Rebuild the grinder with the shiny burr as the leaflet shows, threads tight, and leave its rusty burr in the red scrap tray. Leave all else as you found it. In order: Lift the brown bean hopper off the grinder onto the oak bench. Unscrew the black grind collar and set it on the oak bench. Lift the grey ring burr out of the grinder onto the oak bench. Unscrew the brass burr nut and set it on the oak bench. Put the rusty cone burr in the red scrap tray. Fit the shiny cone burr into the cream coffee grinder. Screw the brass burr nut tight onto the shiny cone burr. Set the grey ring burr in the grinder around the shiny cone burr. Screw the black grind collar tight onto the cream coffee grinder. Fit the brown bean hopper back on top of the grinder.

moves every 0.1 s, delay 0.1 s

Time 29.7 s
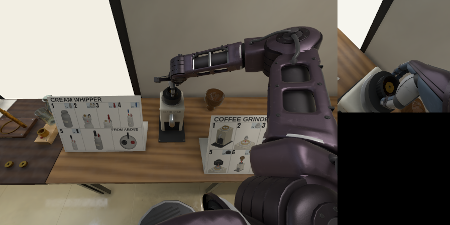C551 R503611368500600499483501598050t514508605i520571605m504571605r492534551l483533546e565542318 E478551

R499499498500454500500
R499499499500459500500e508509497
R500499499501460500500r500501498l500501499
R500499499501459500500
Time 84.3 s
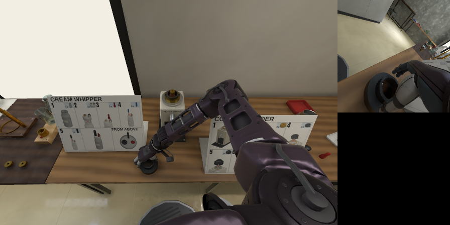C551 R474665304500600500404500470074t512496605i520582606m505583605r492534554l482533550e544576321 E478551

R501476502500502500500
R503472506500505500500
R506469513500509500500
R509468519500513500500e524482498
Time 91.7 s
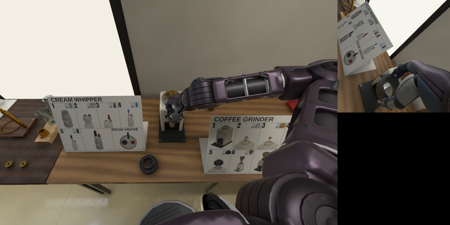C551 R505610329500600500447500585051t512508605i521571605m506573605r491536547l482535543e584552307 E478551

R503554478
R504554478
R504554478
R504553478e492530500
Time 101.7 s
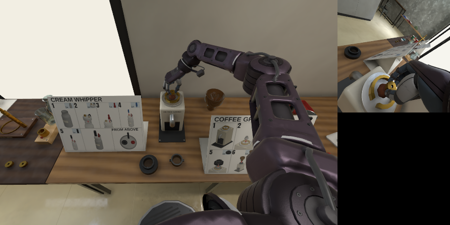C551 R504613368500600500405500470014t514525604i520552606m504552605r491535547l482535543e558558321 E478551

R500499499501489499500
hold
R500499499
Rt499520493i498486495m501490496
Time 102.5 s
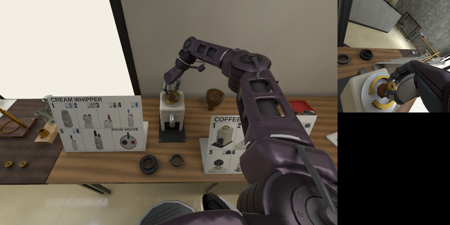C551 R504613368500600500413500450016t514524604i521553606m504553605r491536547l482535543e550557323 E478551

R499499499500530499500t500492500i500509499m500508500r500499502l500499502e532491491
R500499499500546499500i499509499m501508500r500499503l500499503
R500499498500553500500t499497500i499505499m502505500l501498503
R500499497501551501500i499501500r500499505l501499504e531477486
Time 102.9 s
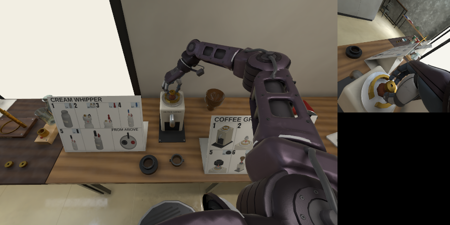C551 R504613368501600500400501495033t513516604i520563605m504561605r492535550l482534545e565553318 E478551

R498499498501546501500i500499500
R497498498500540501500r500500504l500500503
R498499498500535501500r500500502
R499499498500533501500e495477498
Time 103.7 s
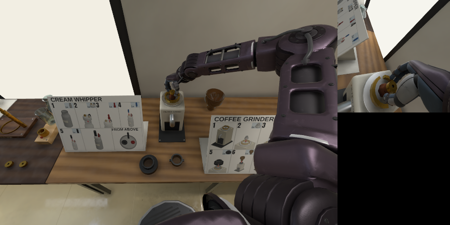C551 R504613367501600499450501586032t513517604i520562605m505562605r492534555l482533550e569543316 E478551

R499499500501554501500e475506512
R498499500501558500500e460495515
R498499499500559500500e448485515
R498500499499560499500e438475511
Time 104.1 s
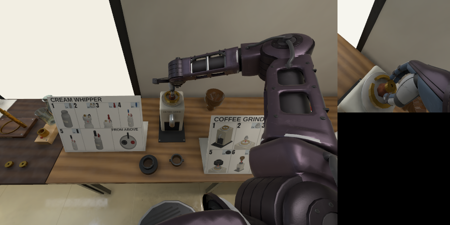C551 R504613368500600500521500598032t513517604i520562605m505562605r492534555l482533550e555542321 E478551

R500500499500560499500e433474506
R500499499500560499500e433480501
R501498499500560499500e434486496
R499497499500544500500e450492495
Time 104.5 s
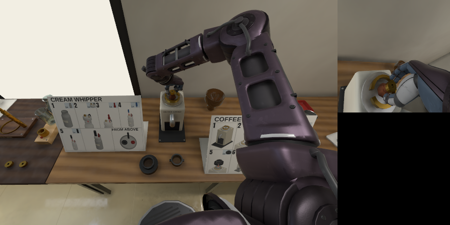C551 R504613367500600500580500561032t513517604i520562605m505562605r492534555l482533550e536535323 E478551

R498496500501521500500
R499498499
hold
R499500499500500500500
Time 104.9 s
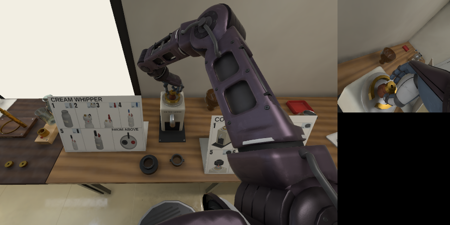C551 R504613368500600500597500525032t513517604i520562605m505562605r492534555l482533550e523534322 E478551

hold
hold
Rt500504500i500496500m500495500
hold
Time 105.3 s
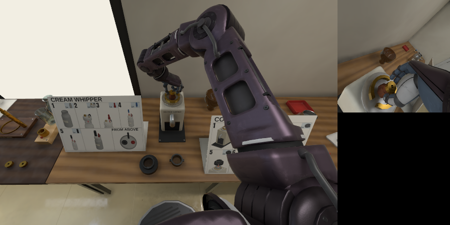C551 R504613368500600500597500525032t513517604i520562605m505562605r492534555l482533550e523534322 E478551

Rt500504500i500496500m500495500
Rt500503500i500496500m500495500
Rt500503500i500496500m500495500
Rt500503500i500496500m500495500
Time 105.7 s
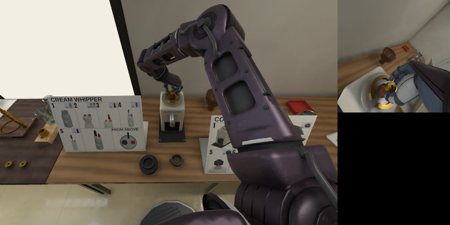C551 R504613368500600500597500525023t513521604i520557605m505556605r492534555l482533550e523534322 E478551

Rt500499500i500496500m500500499
Ri500496500m500501499
Rt500501500i500501500m500498500
Rt501512498i499496499m500493499r500500499l500500499
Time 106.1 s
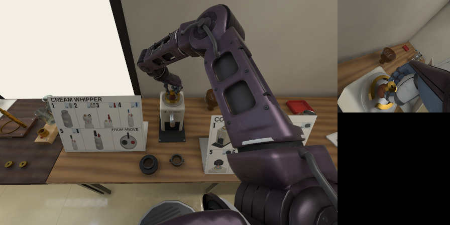C551 R504613368500600500597500525020t513521604i520553605m505554605r492534555l482533550e523534322 E478551

Rt501517495i499493497m500491497r500500497l501500498
hold
R500499499500494500500t502517495i499492498m499491496l501500498
R500499499500475500500m499491496r500500498l500500498
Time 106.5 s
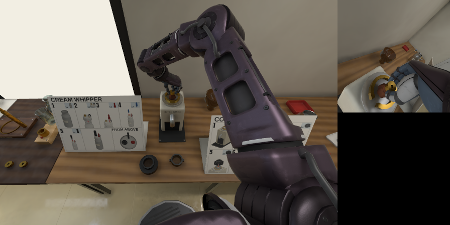C551 R504613368500600500597500526016t512524604i520553605m506553605r492534553l483533548e523534322 E478551

R500499499500456500500t502517495i499492498r500500498
R500499498500446500500t502518494m500491496r500500498l500500498e544490499
R499499498500445500500t502521492i498490496m500490495r500500498e559507501
R498499498500445501500t502523491i498489496m499489495r500500498l500501498e569522500
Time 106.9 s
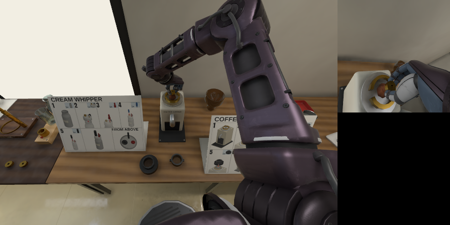C551 R504613368501600499559500581015t514524604i520553605m505552605r492534550l482533545e539530322 E478551

R498499499500445501500t501522492m499489495r500500498e569532496
R498498499501445501500i498488496r500501498e566536490
R499498499501445500500l500501499e555529486
R499498498501446500500
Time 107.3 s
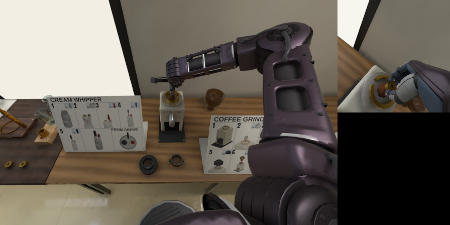C551 R503613367500600499487501599015t513525604i519553605m505552605r492534548l482534544e563542318 E478551

R499499498500448500500
R499499498500454500500r500501499l500501499
R499498498501460500500
R499498498501462500500
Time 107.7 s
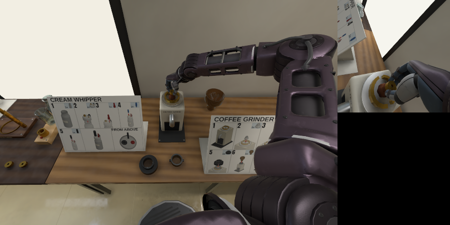C551 R503613367501600499430501572015t513525604i519554605m505552605r492535547l482535543e570544315 E478551

R500498499501462500500
R500499499500461500500
R499499498500458500500
R499499498500452500500
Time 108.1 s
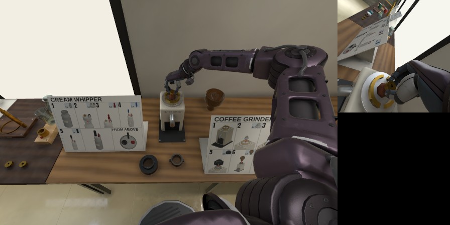C551 R504613368501600500404501526015t513525604i519554605m505551605r492536547l482536543e569552317 E478551

R499499498500447500500t500521492r499501500
R500499498500444500500e452513517
R500499498500451500500e449503514
R500499498501471500500
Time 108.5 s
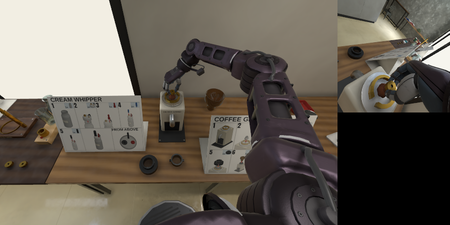C551 R503613368500600500407500464015t513525604i519554605m505552605r491536547l482536543e558557321 E478551

R500498498501489500500
hold
hold
R500499498500502499500t501518494i499489497m500491496
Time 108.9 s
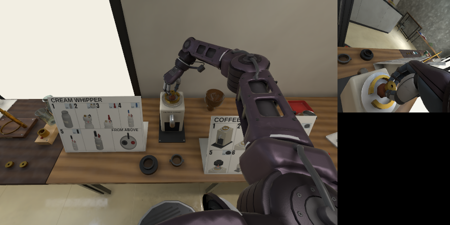C551 R503613367500600500414500448015t512525604i519553605m505552605r491536547l482536543e550558323 E478551

R500499498500504500500t500508498i500496499m500496499
R500498498500509500500t500499500i500501500m500501500
R500499498500518500500t500498500i499503500m500503500
R500499499500534499500t500496500i499505500m500504500e536489490
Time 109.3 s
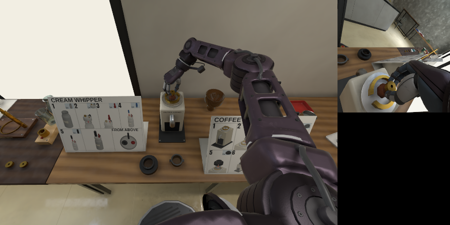C551 R504613367500600500408500460019t512522604i520555605m505554605r491536547l482536543e554557322 E478551

R500499499501548500500t501494500i500508500m500509500r500498502l500499503
R500499498501553500500t501494500i501505500m500507500r500499502
R499498498501551501500t501497500r500498505e528475486
R498498498500545501500r500500504l501499504
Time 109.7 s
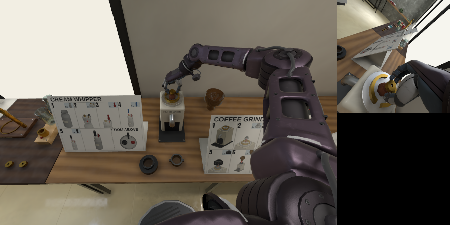C551 R504613368502600500402501517032t512517604i520561605m505561605r491535549l481535545e566552318 E478551

R498499498500539501500r500500503l501499503
R499499498500534501500r500500502
R499499498500532501500r500500502l500500501e496484499
R499499498499535501500l500500501e501502500
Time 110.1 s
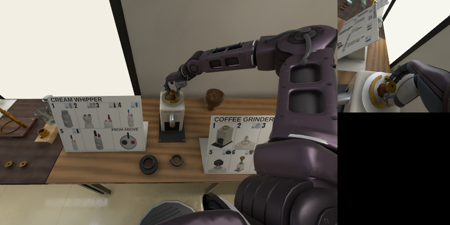C551 R504613367501600500427501568032t513517604i520561605m505562605r491534554l482534548e568538316 E478551

R499500499500540500500l500500501e503518502
R499499501501544500500r500500501e497520505
R499498502501550500500
R498498501501555501500m501500500r500499501e470501513
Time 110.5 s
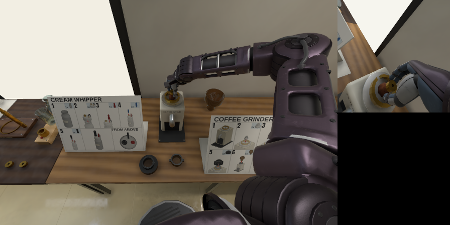C551 R503613367501600499468501595032t513517604i520561605m505562605r491534555l482534549e568543317 E478551

R498500499500559500500e458495515
R499500499500560500500e446485514
R500500498500560499500e436476510
R500499499500560499500e434474504
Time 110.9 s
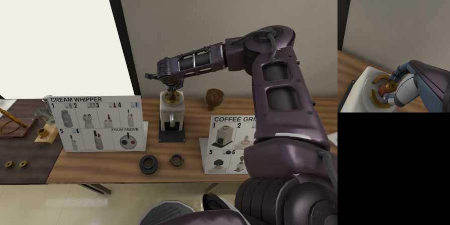C551 R503613367499600500545501589032t513517604i520561605m506562605r491534556l482534549e553542322 E478551

R500498499500561499500e432482500
R500498499500557499500e434487495
R499497500500537500500
R498497500501516500500
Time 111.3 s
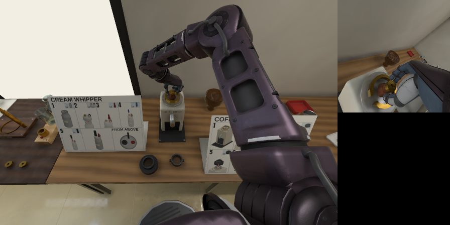C551 R504613367500600500596500528032t513517604i520561605m506562605r491534556l482534549e525534322 E478551

hold
hold
hold
Rt500505500i500495500m500495500l501499501
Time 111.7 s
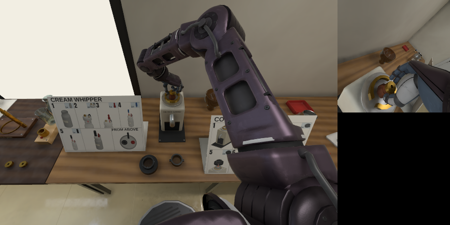C551 R504613368500600500597500525032t513517604i520561605m506562605r491534556l482534549e523534322 E478551

hold
Ri500495500m500495500
Rt500504500i500494500m500495500
Ri500495500m500495500
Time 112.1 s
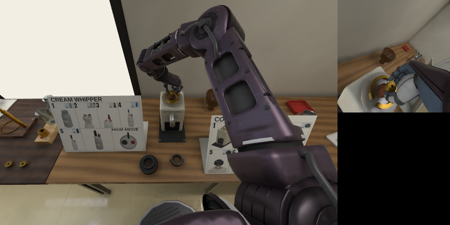C551 R504613368500600500597500525022t513522604i520556605m506556605r491533556l482533550e523534322 E478551

Rt500504500i500494500m500495500
Rt500503499i499497499m499498499
Rt501513496i498493497m499494497r500500498l500500498
Rt502522492i498489496m499490495
Rt502524491i498488496m500489495r500500497
R500499498500489500500i498487495m500488495l501500498e504492498
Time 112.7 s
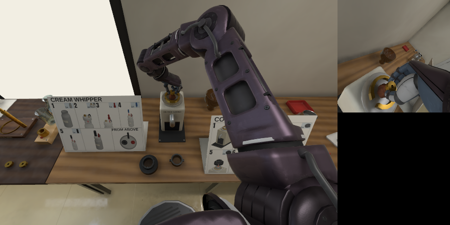C551 R504613368500600500597500525016t513525604i520552605m505553605r491533554l482533548e523534322 E478551

R500499499500468500500r500500498
R500499498500452500500r500500498l501501498e531482497
R500499498500445500500t502523491i498488496r500500498l500500498e550494500
R499499498500445500500e564513502
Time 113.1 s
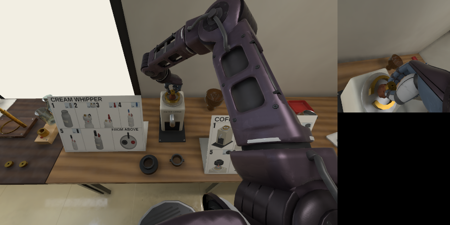C551 R504613368500600500582500558015t513524604i520552605m506553605r492533552l483533547e529529321 E478551

R499499498500445501500t501523491r500500498l500500498e572526499
R499499498500445501500e570534494
R499498498500445501500e563536489
R500498499501445500500i498487495r500501498l500501499
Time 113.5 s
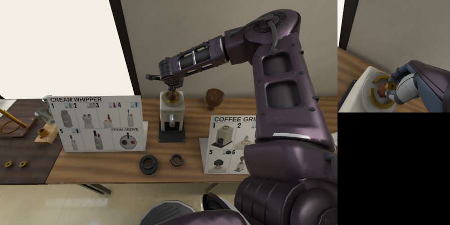C551 R503613367500600499510501599015t514525604i520552605m506553605r492533549l482533544e560540319 E478551

R500498498501446500500
R500499498500449500500
R500499498500456501500
R500498499500461501500
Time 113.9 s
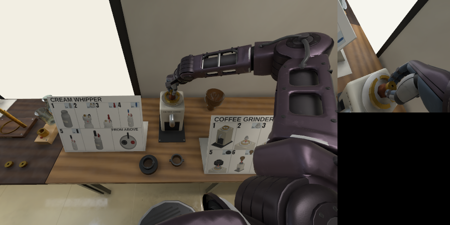C551 R503613367501600499442501581015t513525604i520552605m506553605r492534548l482534543e570543315 E478551

R500498500500463500500
R500498500500462500500
R500498500500461500500
R500499499501457501500
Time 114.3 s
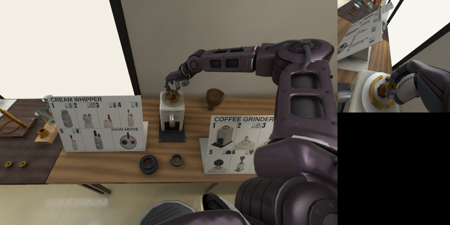C551 R503613368501600499412501548015t513525604i520552605m506553605r492534548l482534543e570547316 E478551

R500499499501451501500
R500499499500446500500
R499499499500444499500e447510518
R499499499500457500500
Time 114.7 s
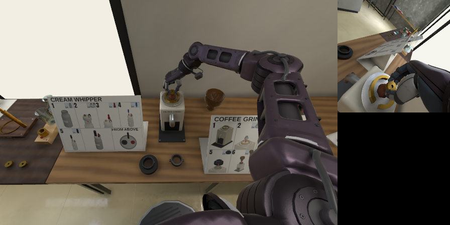C551 R503613368500600500403500476015t514525604i520552605m506553605r492534548l482534543e557557322 E478551

R499498499500478500500e473498506
Rt499523491r500501499l500501499
hold
hold
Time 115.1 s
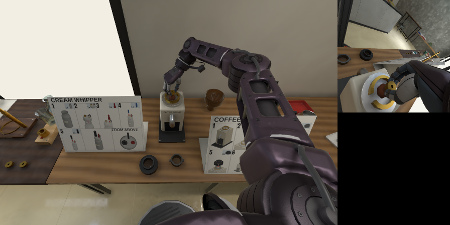C551 R503613367499600500414499449015t514525604i520552605m506553605r492535547l482535543e550557323 E478551

R499499499500501499500t499516494i499491497m499492496r500501500
R499499499500503499500t500505499i500497499m500497499r500500501
R499498499500509500500t500499500i500501500m500501500
R500498499500518500500t500497500i499504500m500503500r500499500
